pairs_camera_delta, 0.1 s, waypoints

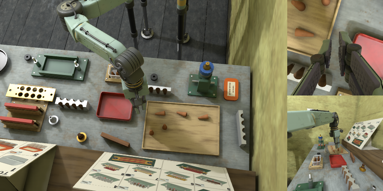R -13 40 1112, 13 59 80, -98 21 0, 11. Camera 1130, -8 -39 -92

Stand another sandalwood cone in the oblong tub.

position x=+28 y=+50 z=-25 rotation rx=-0.4 ry=+0.5 rz=+1.5
